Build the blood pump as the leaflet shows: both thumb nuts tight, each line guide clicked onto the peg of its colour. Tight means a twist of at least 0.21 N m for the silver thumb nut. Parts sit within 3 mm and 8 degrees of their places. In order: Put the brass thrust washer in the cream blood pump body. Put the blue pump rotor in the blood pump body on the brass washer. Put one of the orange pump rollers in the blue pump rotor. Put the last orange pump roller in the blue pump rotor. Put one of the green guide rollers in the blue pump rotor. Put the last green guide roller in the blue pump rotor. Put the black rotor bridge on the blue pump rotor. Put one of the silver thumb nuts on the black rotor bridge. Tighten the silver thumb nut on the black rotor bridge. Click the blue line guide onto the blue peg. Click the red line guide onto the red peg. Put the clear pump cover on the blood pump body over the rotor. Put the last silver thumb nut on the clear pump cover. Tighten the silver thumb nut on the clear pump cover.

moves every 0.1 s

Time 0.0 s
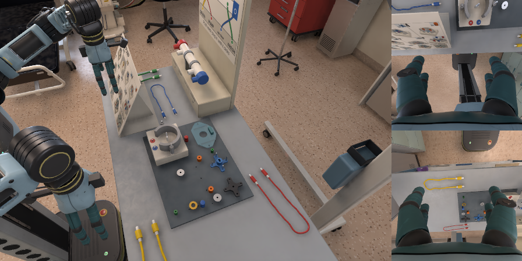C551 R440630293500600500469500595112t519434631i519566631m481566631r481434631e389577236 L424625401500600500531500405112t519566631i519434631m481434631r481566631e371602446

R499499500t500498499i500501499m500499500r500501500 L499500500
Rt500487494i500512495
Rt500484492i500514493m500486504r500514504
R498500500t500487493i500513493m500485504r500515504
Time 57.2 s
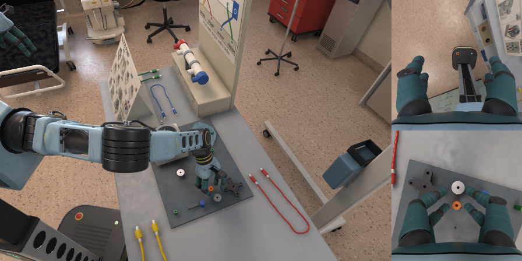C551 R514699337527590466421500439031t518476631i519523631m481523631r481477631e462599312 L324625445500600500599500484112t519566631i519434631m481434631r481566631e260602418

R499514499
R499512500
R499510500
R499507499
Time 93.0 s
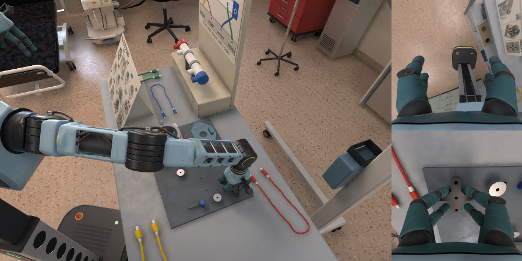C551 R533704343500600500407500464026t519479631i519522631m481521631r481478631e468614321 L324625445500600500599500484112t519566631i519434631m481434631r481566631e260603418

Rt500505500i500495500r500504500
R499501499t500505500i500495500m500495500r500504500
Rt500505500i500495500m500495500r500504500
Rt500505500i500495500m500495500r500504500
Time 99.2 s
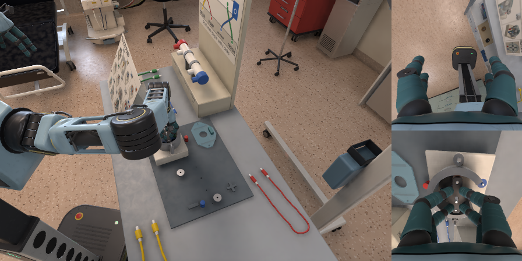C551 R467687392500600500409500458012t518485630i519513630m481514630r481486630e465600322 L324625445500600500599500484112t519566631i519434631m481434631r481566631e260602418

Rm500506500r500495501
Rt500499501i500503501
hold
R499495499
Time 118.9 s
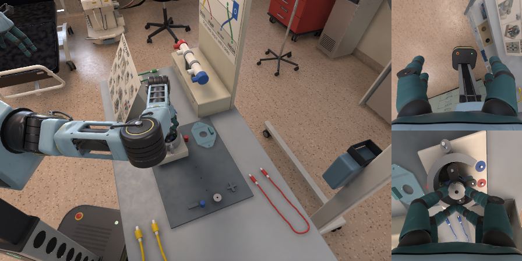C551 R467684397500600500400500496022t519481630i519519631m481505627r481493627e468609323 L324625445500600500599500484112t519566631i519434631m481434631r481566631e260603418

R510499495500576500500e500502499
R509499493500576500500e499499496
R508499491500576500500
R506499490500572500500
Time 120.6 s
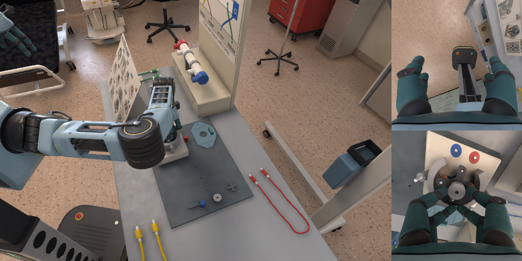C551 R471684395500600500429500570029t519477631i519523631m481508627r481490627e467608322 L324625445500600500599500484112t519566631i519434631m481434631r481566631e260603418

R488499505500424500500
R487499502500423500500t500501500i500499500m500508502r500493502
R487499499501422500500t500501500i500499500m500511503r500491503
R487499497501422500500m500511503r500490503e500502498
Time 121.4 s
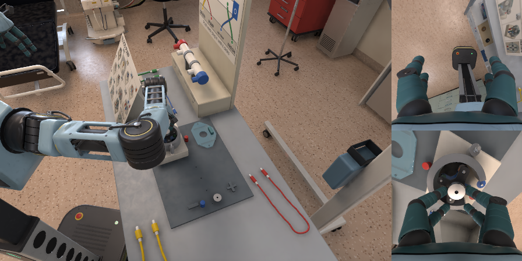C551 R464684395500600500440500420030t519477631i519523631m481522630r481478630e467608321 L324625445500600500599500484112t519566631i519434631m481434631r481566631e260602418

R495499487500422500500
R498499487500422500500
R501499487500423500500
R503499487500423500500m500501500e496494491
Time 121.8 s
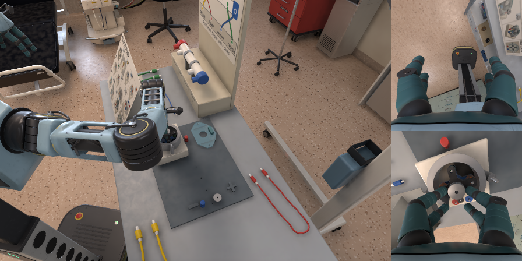C551 R463684391500600500521500402031t519476631i519523631m481523631r481477630e466605319 L324625445500600500599500484112t519566631i519434631m481434631r481566631e260602418

R505499488501423500500e496496491
R507499490501422500500e497499492
R509499492500422500500
R511500494500422500500
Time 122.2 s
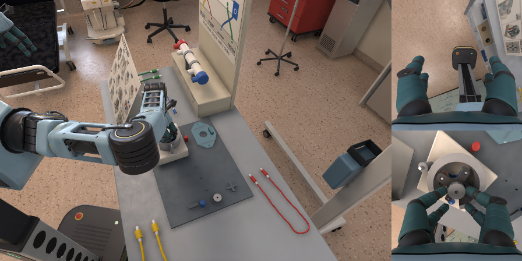C551 R465684388500600500588500452031t519476631i519523631m481524631r481477630e465604316 L324625445500600500599500484112t519566631i519434631m481434631r481566631e260602418

R511500497500423500500
R511500500500423500500
R511499502500423500500
R510499505500422500500
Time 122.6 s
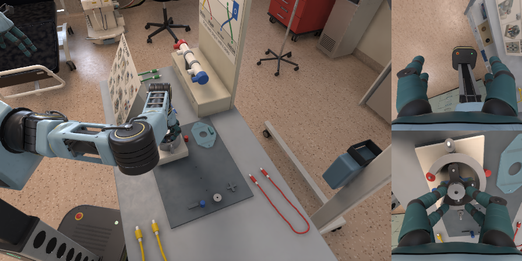C551 R469684388500600500594500534031t519476631i519523631m481524631r481477630e465604316 L324625445500600500599500484112t519566631i519434631m481434631r481566631e260602418

R509499507500422500500
R506499508501426500500
R504499506501446500500
hold
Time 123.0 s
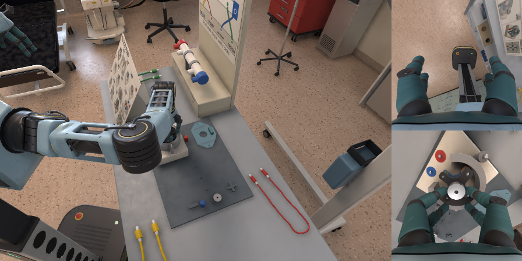C551 R472684390500600500541500591031t519476631i519523631m481524631r481477630e466606318 L324625445500600500599500484112t519566631i519434631m481434631r481566631e260602418

R500499501
R499499500500496499500
hold
hold
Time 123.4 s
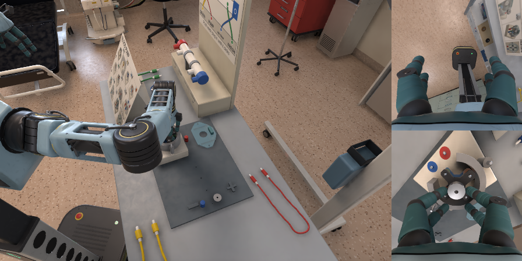C551 R472684391500600500531500595031t519476631i519523631m481524631r481477630e466606318 L324625445500600500599500484112t519566631i519434631m481434631r481566631e260602418

Rt500505500i500496500m500495500r500505500
Rt500510500m500490500r500509500
Ri500496500m500496500
Rt500498500i500499500m500496500r500504500
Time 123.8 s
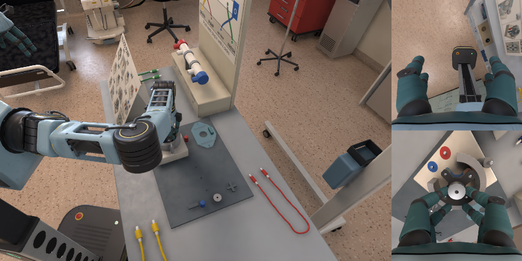C551 R472684390500600500531500595024t519481631i519521631m481517631r481483630e466606318 L324625445500600500599500484112t519566631i519434631m481434631r481566631e260602418

Rt500502499i500498499r500499500
Rt500507498i500490497m500492497r500506498
Rt500513496i500484494m500485494r500513495
Rt500515495i500481493m500482493r500517493
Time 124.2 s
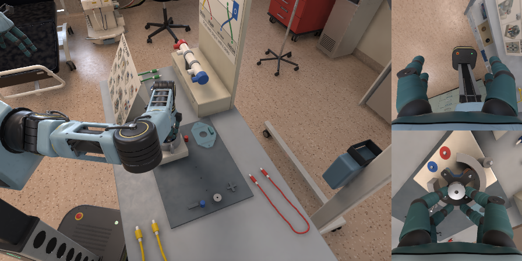C551 R472684391500600500531500595023t519481631i519520631m481511629r481489629e466606318 L324625445500600500599500484112t519566631i519434631m481434631r481566631e260602418

R499499499500502500500m500487494
R498499497500514500500t500514495i500481493m500492497
R497499495500529500500e499501497
R495499493500547500500
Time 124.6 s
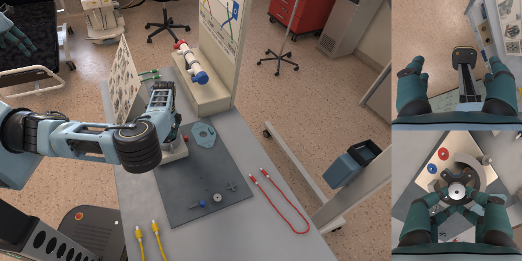C551 R472685390500600500542500591022t519481631i519519631m481505627r481493627e466606318 L324625445500600500599500484112t519566631i519434631m481434631r481566631e260602418

R493499492500561500500
R491499492500569500500
R489499494500573500500
R488499496500575500500
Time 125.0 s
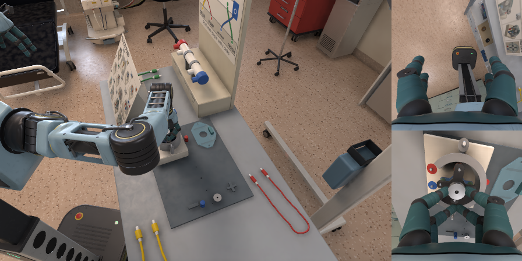C551 R469685388500600500591500542022t518481631i519519631m481505627r481493627e465604316 L324625445500600500599500484112t519566631i519434631m481434631r481566631e260602418

R487499498500575500500
R487499500500575500500e500500500
R488499503500575500500e502504502
R489499505500575500500
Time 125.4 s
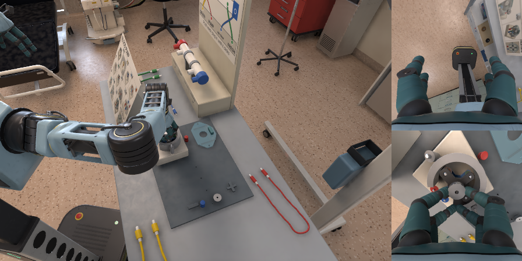C551 R465685388500600500592500462022t518481631i519519631m481505627r481493627e465603316 L324625445500600500599500484112t519566631i519434631m481434631r481566631e260603418

R490499507500575500500
R492499509500575500500
R494499510500576500500
R496499511500576500500
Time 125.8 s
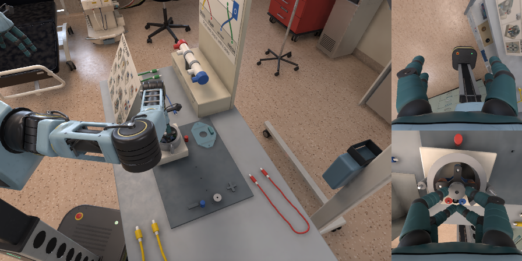C551 R463685391500600500534500406022t518481631i519520631m481505627r481493627e466605318 L324625445500600500599500484112t519566631i519434631m481434631r481566631e260602418

R499499511500575499500
R501499511500575499500
R503499510500575500500
R505499509500575500500
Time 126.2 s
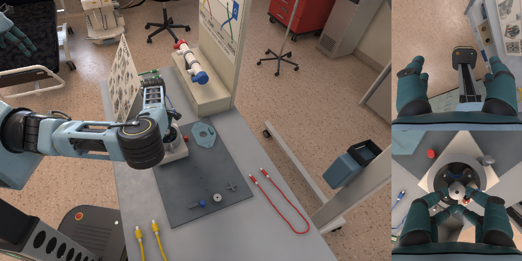C551 R463685394500600500454500411022t518482631i519520631m481505627r481493627e467607321 L324625445500600500599500484112t519566631i519434631m481434631r481566631e260602418

R507499507500575500500e503510506
R509499505500575500500
R510499503500575500500
R510499501500575499500
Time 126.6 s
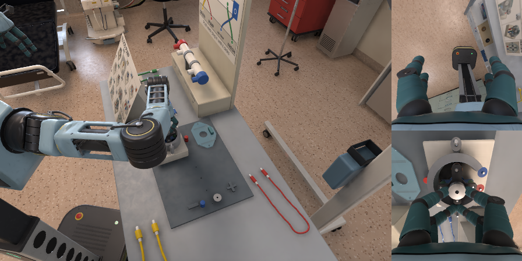C551 R466685397500600500403500474022t518482631i519520631m481505627r481493627e468609323 L324625445500600500599500484112t519566631i519434631m481434631r481566631e260603418

R510499498500575499500
R510499496500575499500
R509499494500575500500
R508499492500575500500
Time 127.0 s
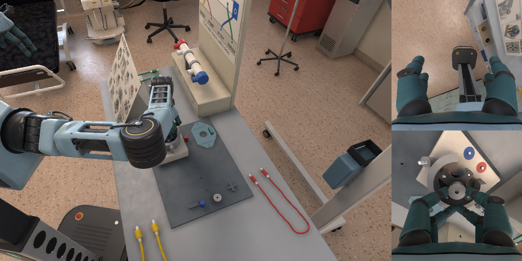C551 R470685396500600500416500554022t518481631i519520631m481505627r481493627e467608322 L324625445500600500599500484112t519566631i519434631m481434631r481566631e260603418

R506499491500571500500
R503499493500552500500
R501499495500530500500e499500496
hold
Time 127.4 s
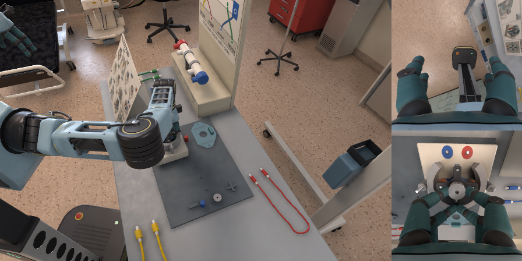C551 R472685394500600500463500593022t518481631i519520631m481505627r481493627e467606321 L324625445500600500599500484112t519566631i519434631m481434631r481566631e260603418

hold
hold
hold
R499499501500495500500t500510497i500485495m500495498r500506498
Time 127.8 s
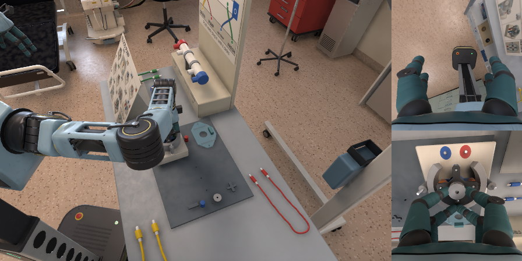C551 R472685393500600500467500594022t518481631i519520631m481505627r481493627e467607321 L324625445500600500599500484112t519566631i519434631m481434631r481566631e260603418

R498499502500486500500t500504499i500495499m500498499r500502499
R496499505500467500500t500499500i500501500m500501500r500499500
R493499507500447500500t500497500i500503500m500503500r500497500
R491499507500433500500t500495500i500505500m500505500r500495500
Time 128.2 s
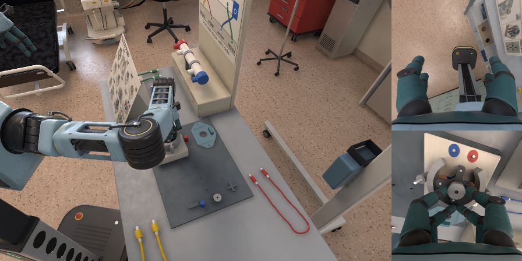C551 R471685395500600500434500575028t519478631i519522631m481507628r481491628e467608322 L324625445500600500599500484112t519566631i519434631m481434631r481566631e260603418

R489499506500426500500
R488499504501424500500i500502500
R487499502501423500500t500501500i500499500m500509502r500493502
R487499499501423500500t500501500m500510503r500491503
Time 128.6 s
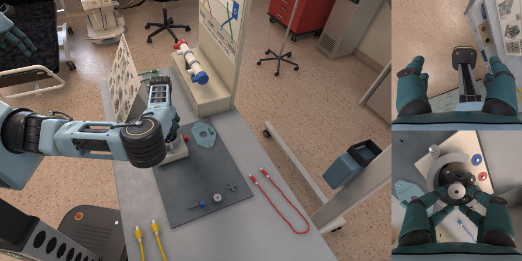C551 R467685397500600500400500501032t519476631i519524631m481514628r481486629e468609323 L324625445500600500599500484112t519566631i519434631m481434631r481566631e260603418

R487499496500423500500m500510503r500491503
R488499494500423500500m500507502r500493502
R489499492500423500500e499499495
R490499490500423500500
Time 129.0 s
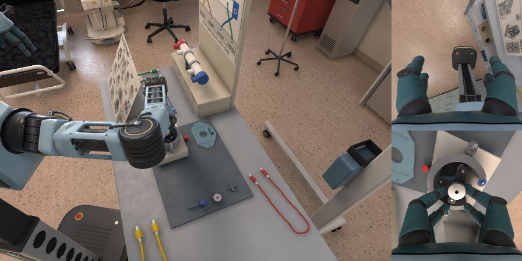C551 R464685395500600500433500425031t519476631i519523631m481522631r481478631e467608322 L324625445500600500599500484112t519566631i519434631m481434631r481566631e260603418

R493499489501424500500m500502500
R495499487501424500500r500499500
R498499487500423500500
R500499487500423500500
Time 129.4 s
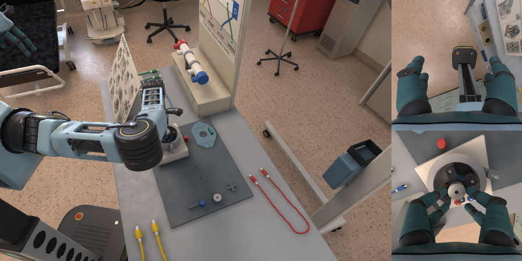C551 R463685392500600500512500401031t519476631i519523631m481523631r481477631e466606319 L324625445500600500599500484112t519566631i519434631m481434631r481566631e260603418

R503499488500423500500
R505499489500423500500
R507499490500423500500e497497493
R509500492500423500500e498499494
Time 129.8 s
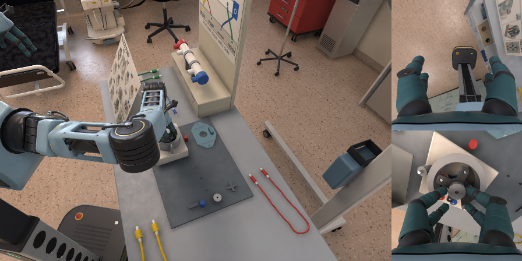C551 R465685388500600500582500443031t519476631i519523631m481524631r481477631e465603317 L324625445500600500599500484112t519566631i519434631m481434631r481566631e260603418

R511499495500423500500e500503496
R512499497500423500500
R511499500500423500500
R511500502500423500500
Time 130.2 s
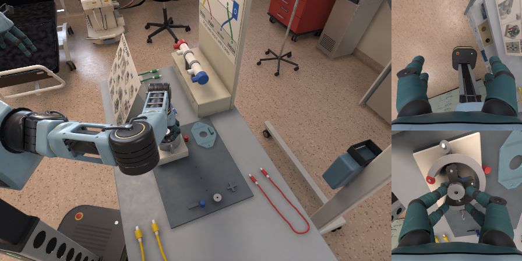C551 R469685388500600500597500524031t519476631i519523631m481524631r481477631e465604316 L324625445500600500599500484112t519566631i519434631m481434631r481566631e260602418

R509500505500423500500
R509499507501423500500
R506499508501427500500
R504499506500446500500
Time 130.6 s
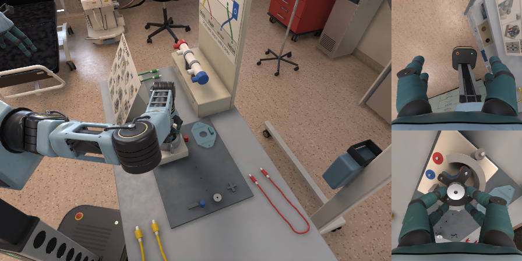C551 R471685390500600500548500588031t519476631i519523631m481524631r481477631e466605317 L324625445500600500599500484112t519566631i519434631m481434631r481566631e260602418

hold
hold
hold
hold
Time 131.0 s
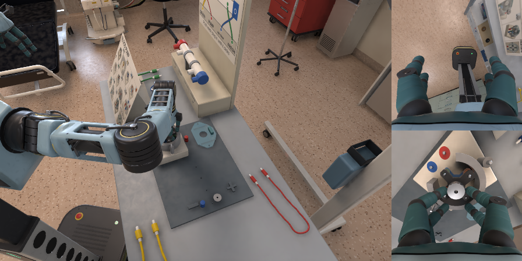C551 R472685391500600499532501595031t519476631i519523631m481524631r481477631e466606318 L324625445500600500599500484112t519566631i519434631m481434631r481566631e260602418

hold
Rt500505500i500495500m500495500r500505500
Rm500491500
Rt500505500i500495500m500496500r500505500
Rt500500499i500498500m500496500r500505500
Ri500500499m500496500r500505500
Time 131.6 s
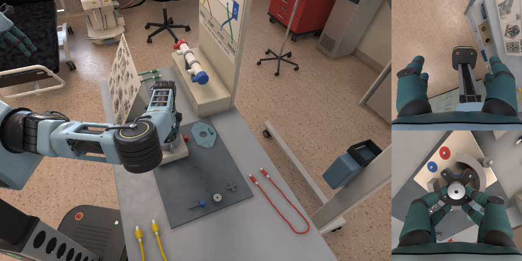C551 R472685391500600499532501595025t519479632i519520632m481518631r481482631e466606318 L324625445500600500599500484112t519566631i519434631m481434631r481566631e260602418

Rt500506498i500492497m500494498r500506498
Rt500512497i500485495m500487495r500512495
Rt500516495i500480492m500483492r500516492
R499499499501502500500r500513494
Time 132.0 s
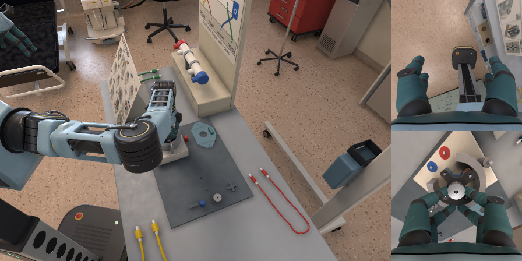C551 R472685391500600499532501595022t519480631i519519631m481507627r481493627e466606318 L324625445500600500599500484112t519566631i519434631m481434631r481566631e260602418

R498499497501514500500i500480492m500492496
R497499495500529500500r500507497
R495499493500549500500e498498495
R492499492500564500500e497496493
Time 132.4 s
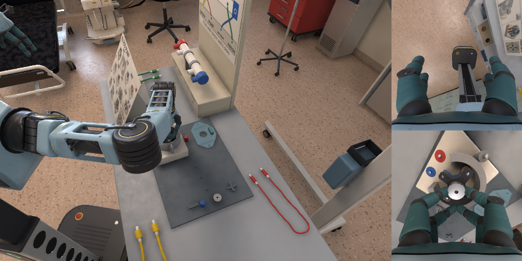C551 R471685390500600500555500584022t518481631i519519631m481506627r481494627e466605317 L324625445500600500599500484112t519566631i519434631m481434631r481566631e260602418

R489499492500574500500e497497494
R487499494500579500500
R486499496500581500500
R486499499500581500500
